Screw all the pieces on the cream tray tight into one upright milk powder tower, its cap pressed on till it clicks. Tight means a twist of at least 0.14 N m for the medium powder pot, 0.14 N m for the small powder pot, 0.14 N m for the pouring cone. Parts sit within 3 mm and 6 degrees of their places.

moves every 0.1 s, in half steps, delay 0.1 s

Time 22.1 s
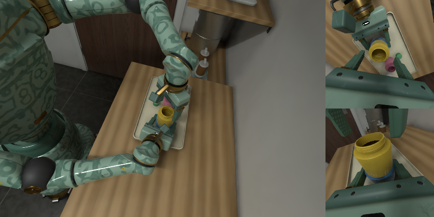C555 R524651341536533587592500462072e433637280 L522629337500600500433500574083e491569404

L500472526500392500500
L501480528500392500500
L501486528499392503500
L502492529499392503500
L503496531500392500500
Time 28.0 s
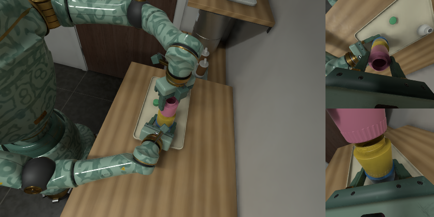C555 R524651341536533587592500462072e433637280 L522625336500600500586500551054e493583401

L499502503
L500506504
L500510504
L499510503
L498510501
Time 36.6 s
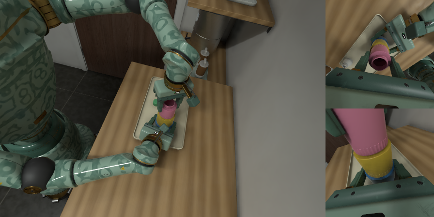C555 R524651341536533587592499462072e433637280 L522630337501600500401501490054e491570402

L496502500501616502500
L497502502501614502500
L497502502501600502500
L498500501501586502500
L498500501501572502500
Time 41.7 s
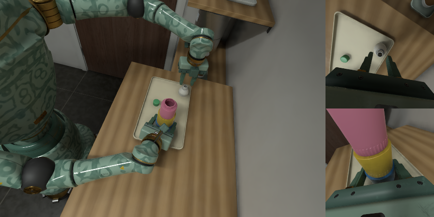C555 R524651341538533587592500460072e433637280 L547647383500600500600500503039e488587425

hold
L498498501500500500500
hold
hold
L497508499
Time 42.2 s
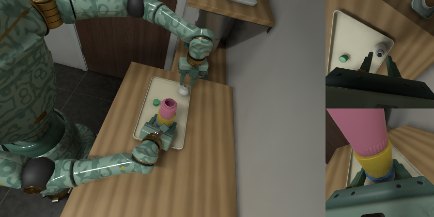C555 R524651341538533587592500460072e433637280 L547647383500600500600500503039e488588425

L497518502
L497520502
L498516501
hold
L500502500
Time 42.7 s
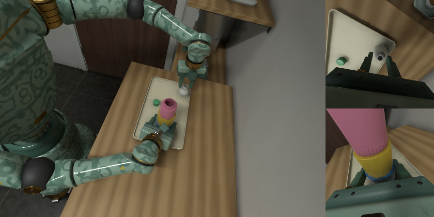C555 R524651341538533587592500460072e433637280 L547652383500600500600500503039e488590426

L500500500500500500461
hold
L497498499
hold
hold
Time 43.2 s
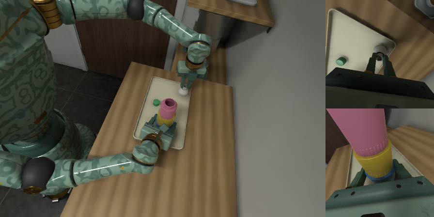C555 R524651341538533587592500460072e433637280 L546652383500600500600500503020e488590425

hold
L499478498
L496456493500498500500
L485434476500488500500
L475420459500478500500
L467414443500470500500
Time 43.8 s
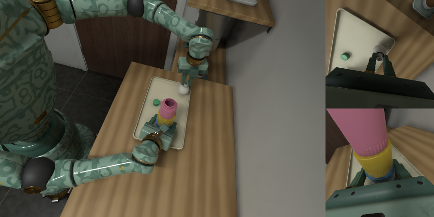C555 R524651341538533587592500460072e433637280 L545641380500600500600500510020e488584425

L462412434499464503500
L460412428499462503500
L458414425500464500500
L456420421500466500500
L455426420499468503500
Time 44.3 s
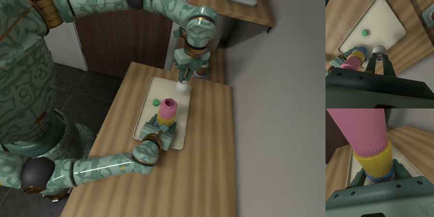C555 R524651341538533587592500460072e433637280 L535618360501600500591499542020e490573415

L458438420499472503500
L460452424500478500500
L465474432500482500500
L472492444498486501500
L482510464498490501500
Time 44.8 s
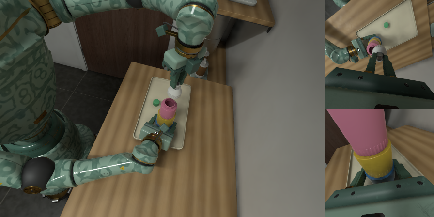C555 R524651341538533587592500460072e433637280 L524605340500600501579500562020e490567401

L491520485500492500500
L495514496
hold
hold
hold
hold
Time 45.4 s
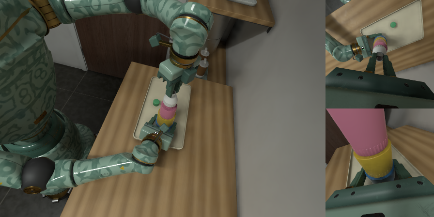C555 R524651341538533587592500460072e433637280 L522608337500600500576500565020e491569400

hold
L498500501
hold
L498498501
hold
L498498501
L498502501
L499506503
L500508504499500498500
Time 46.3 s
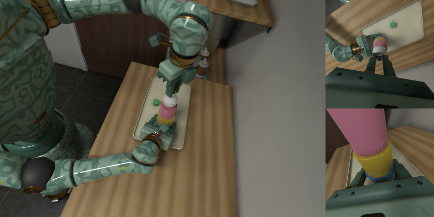C555 R524651341538533587592500460072e433637280 L522609337500600500576500565020e491570400

L499508503
L498510501
L500510500
L500510500
L498510501
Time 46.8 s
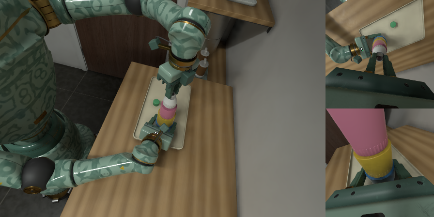C555 R524651341538533587592500460072e433637280 L523612337500600500576500565020e491572401

L498510501
L498498501
hold
hold
hold
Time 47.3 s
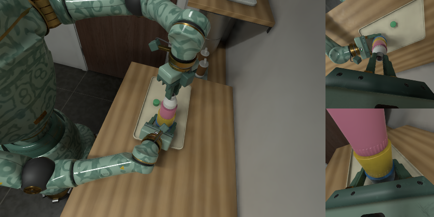C555 R524651341538533587592500460072e433637280 L523612337500600500576500565020e491572401

hold
hold
L500500500500548500500
L500500500500598500500
L499500498502614499500
L499500498502616499500
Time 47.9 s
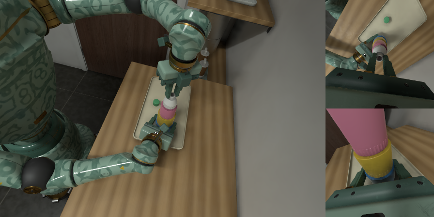C555 R524651341538533587592500460072e433637280 L523612337500600500599500512020e491569401

L499500498500616500500
L499500498500616500500
L497500499500616500500
L497500499500616500500
L497500499500616500500
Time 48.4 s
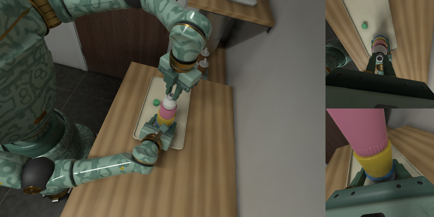C555 R524651341538533587592499460072e432637280 L523612337500600500555500417020e490565401

L496500498500616500500
L496500498499616498500
L497500499499616498500
L497500499500616500500
L496500500500616500500
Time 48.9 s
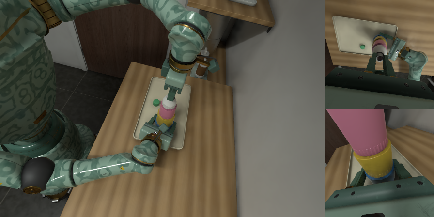C555 R524651341538533587592499460072e432637280 L523613337500600501450501414020e489562400

L496500500498616501500
L496502500498616501500
L497502502500616500500
L497502502500616500500
L497502502501616502500
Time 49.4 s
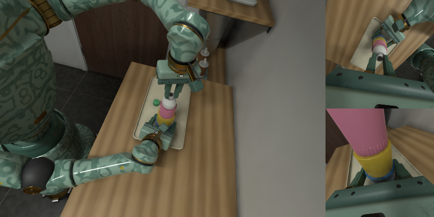C555 R524651341538533586592499460072e433637280 L522613337501600500400501507020e488559401

L497502502501616502500
L497500502500616500500
L498500504500608500540
L499500503501566502540
L500500500501522502536
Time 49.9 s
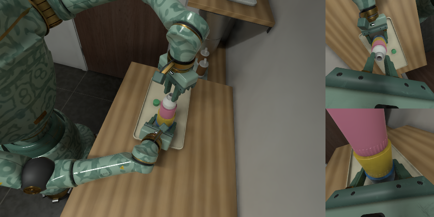C555 R524651341538533587592500460072e433637280 L522613337500600500448500585058e487558401

hold
L498498501500492500500
L498502501500450500500
L498506501500406500500
L498506501500386500500
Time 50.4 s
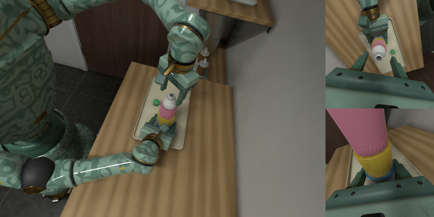C555 R524651341538533587592500460072e433637280 L522614337499600501421499562063e488559401

L500506500500384500500
L500506500500384500500
L498506501500384500500
L498506501500384500500
L500506500500384500500
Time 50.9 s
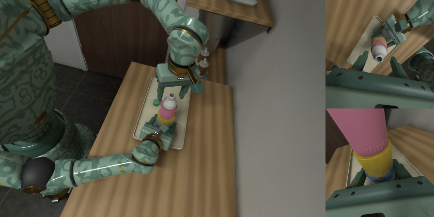C555 R524651341538533587592500460072e433637280 L522616337499600500410500456063e489562401

L499506498500384500500e506518501
L497506499500384500500
L498506501500384500500
L498506501500384500500
L500506500500384500500
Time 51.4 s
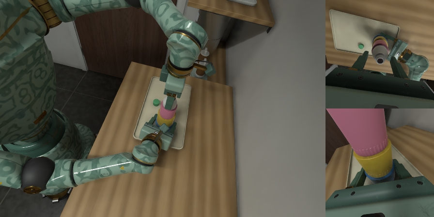C555 R524651341538533587592500460072e433637280 L522618337500600500499500400063e490566402

L500508500500384500500
L498506501500384500500
L498506501500384500500
L498506501500384500500
L497506499501384502500
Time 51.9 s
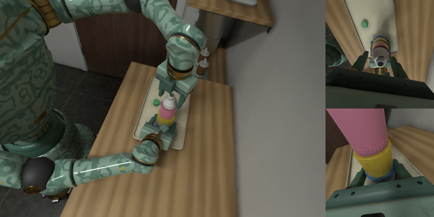C555 R524651341538533587592500460072e433637280 L522620337500600500589500455063e491571402

L497506499499384503500
L500506500500392500500
L500504500500434500500
L497500499500478500500
L498498501
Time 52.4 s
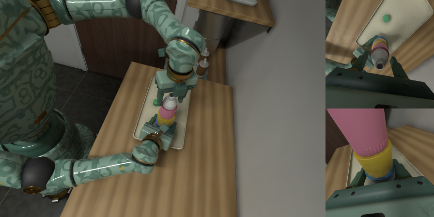C555 R524651341538533587592500460072e433637280 L522621337500600500596500528063e492575402

hold
L498498501500502500460
L497498499500500500460
L497498499500500500460
L497500499500500500490
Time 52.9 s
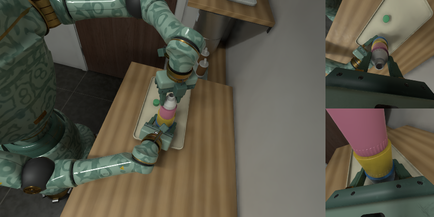C555 R524651341538533587592500460072e433637280 L522621337500600500596500528045e492575402

L498500501500508500490
L498500501500550500490
L499500498500594500500
L497500499500612500500
L496500498500616500500
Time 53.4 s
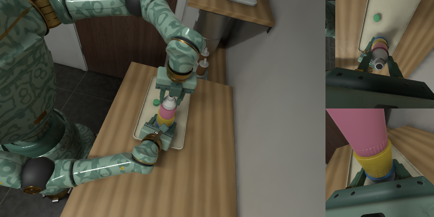C555 R524651341538533587592499460072e432637280 L523621337500600501595500469045e491572402

L494500499500616500500
L494502499500616500500
L496502500501616502500
L496502500501616502500
L496502500500616500500
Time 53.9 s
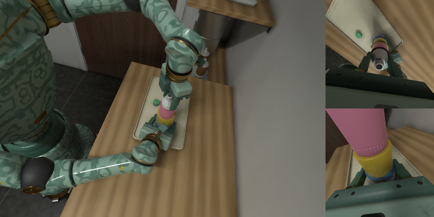C555 R524651341538533587592498461072e432637280 L522622337500600501515501401045e490568402

L494502501498616501500
L497502502498616501500
L497502502498616501500
L497502502501616502500
L497502502501616502500
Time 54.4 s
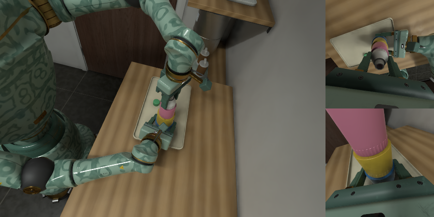C555 R524651342538534586592498461072e432637280 L522622337501600500418501443045e490565402

L497502502501614502500
L497502502499614503500
L497502502499616503500
L498502504501614502500
L498502504501602502500
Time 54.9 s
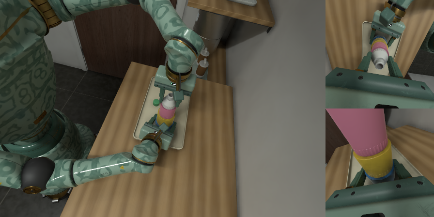C555 R524651342538534586592499460072e433637280 L522622337501600500412501547045e489563402

L498502504501586502500
L498502504501570502500
L497502502501558502500
L498502501503546501500
L499502503503536501500
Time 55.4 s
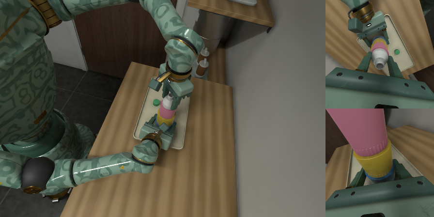C555 R524651342538533586592499460072e433637280 L522622337500600500458500591045e489562402

L499502503501528502500
L499502503501524502500
L498502501500524500500
L498502501502522499500
L498502501502516499500
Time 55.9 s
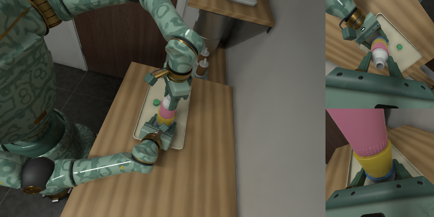C555 R524651342538533586592499460072e432637280 L522622337500600500480500598045e489562402

L499502503501510502500
L499500503501508502500
L498500501500508500500
L497502502500508500500
R500498500500500500500 L500498500500498500500
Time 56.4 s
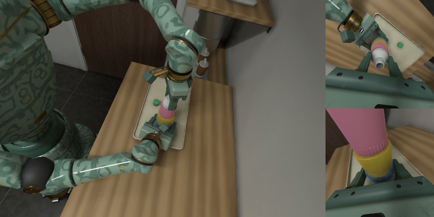C555 R524651342539533586591499459072e432637280 L522622337500600500487500599045e489562402

hold
hold
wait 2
R498500501 L498500501500498500518
hold
hold
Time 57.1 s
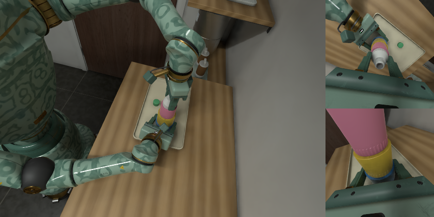C555 R524651342538533586591499460072e432637280 L523622337500600500485500599063e489562402

hold
L498488501500496500500
L498468501500488500500
L498444501497474499500
L500422504494458499500
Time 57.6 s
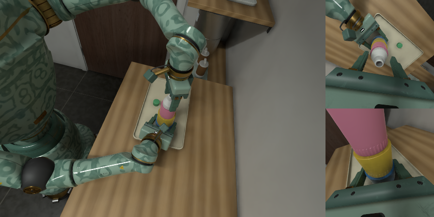C555 R524651341538533586591500459072e432637280 L523618337500600500478500598063e487559402

L508436521480442494500
L520480544456428485500
L530526564436422483500
L532556570424426488500
L520568570422430496500
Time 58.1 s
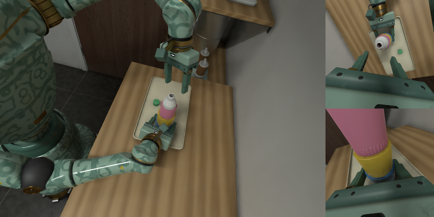C555 R524651342538533586591500460072e432637280 L528612347518593467428536560063e482571434

L503574569426434506500
L480576566433440518500
L456578558443444530500
L442578547457448536483
L438574536468456539500
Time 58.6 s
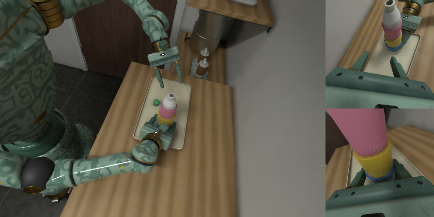C555 R524651342538533586591500460072e432637280 L523632365538566435408535483062e460589461

L445568522475464536500
L461562510481470530500
L479552501487476525500
L494538494492484517500
L500522493495492508500
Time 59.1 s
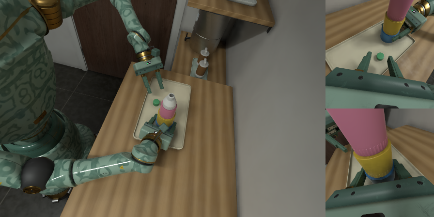C555 R524651342538533586591500459072e432637280 L512649368538565434412503452046e456592464

L501508497
L500502500
hold
hold
hold
L500510496
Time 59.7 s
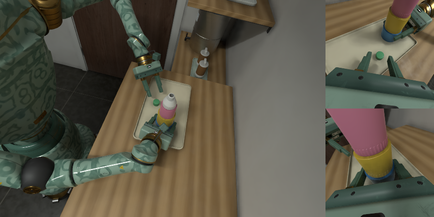C555 R524651342538533586591500460072e432637280 L512651368538565434413500450046e457593464

L503522489
L507528484
L507528481
L508522483e521506485
L508514486
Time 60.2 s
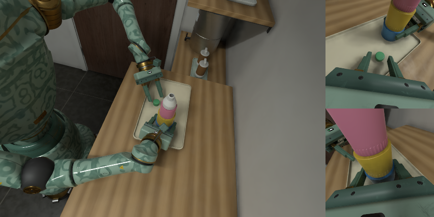C555 R524651342538533586591500459072e432637280 L514658364538565434413500450046e462595460

L504504491500500500500
hold
hold
L498498501500500500460
L500500500500500500460
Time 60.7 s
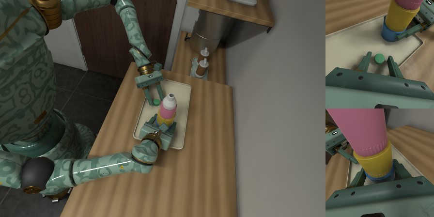C555 R524651342538533586591500459072e432637280 L514659362538565434413500450046e463596459

L500500500500500500460
L500500500500500500490
L498498501500500500490
L498498501500500500490
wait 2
L499482498
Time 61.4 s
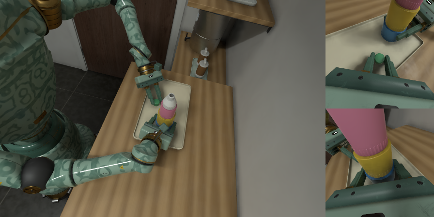C555 R524651342538533586591500459072e432637280 L515659363538565434413500450028e463596459

L501460497
L501438490
L501422483
L503406475
L504398469
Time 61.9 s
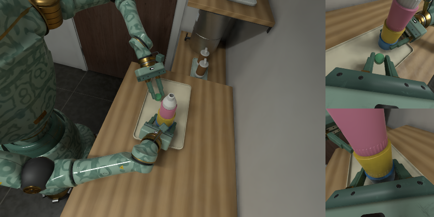C555 R524651342538533586591500459072e432637280 L516641359538565434414500450028e463591459

L504396465498502501500e521470485
L506398461498504501500
L509400457500506500500
L511406453500510500500
L513416449499516498500
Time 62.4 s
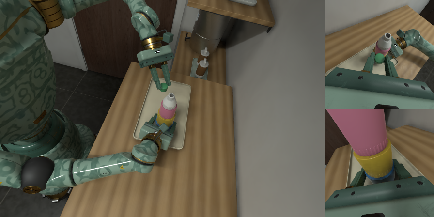C555 R524651342538533586591500459072e432637280 L518614348535565433411500454028e471583452

L515432448499520498500
L517454452500522500500
L518476456500520500500
L511500472499514498500
L504514488499508498500
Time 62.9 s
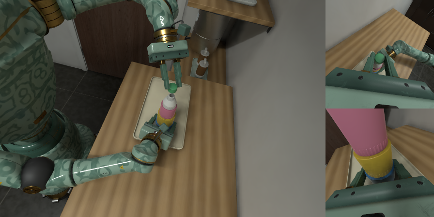C555 R524651342538533586591500459072e432637280 L523604336522565427404500471028e480580440

L501512497
hold
hold
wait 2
L498504501
L498508501
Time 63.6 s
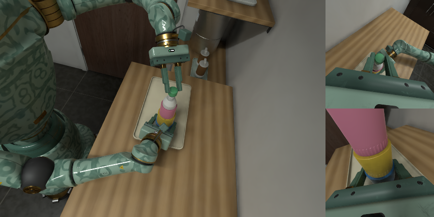C555 R524651342538533586591500459072e432637280 L523606335522565427404500472028e480581440

L499510503e498498504
L499510503
L500510500
L499512498
L500510500
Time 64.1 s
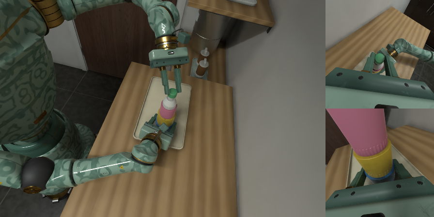C555 R524651342538533586591500459072e432637280 L523609336522565427404500472028e480582441

L498510501
L498512501
L498510501
L499510498
L499510498
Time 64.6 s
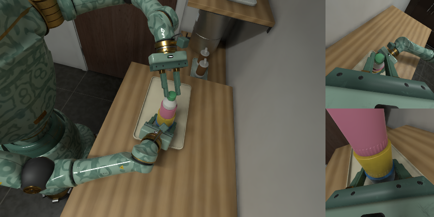C555 R524651342538533586591500459072e432637280 L523612336522565427404500472028e480583441

L498514501
L498516501
hold
R500500500500500500500 L500500500500500500500
L500500500501500502500
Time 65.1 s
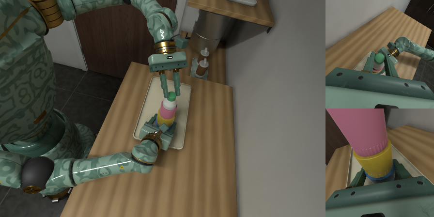C555 R524651342538533586591500459072e432637280 L523612336522564426404501472028e479583442

hold
hold
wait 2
L497500499501500502500
L497496499
L498492501501500502500
